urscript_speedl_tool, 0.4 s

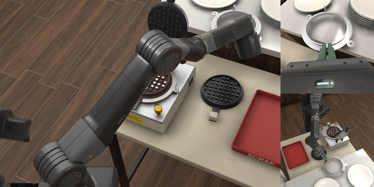R 269 1144 1148, 3 61 79, 100 1 -4, 5. Base. Camera 2047, -7 78 62, 100 9 0

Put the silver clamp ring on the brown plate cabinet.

speedl(in_tool([-0.004, 0.000, 0.006, -0.01, 0.01, -0.01]), a=5)
rq_move(255)
set_base([0.000, 0.000, 0.000])
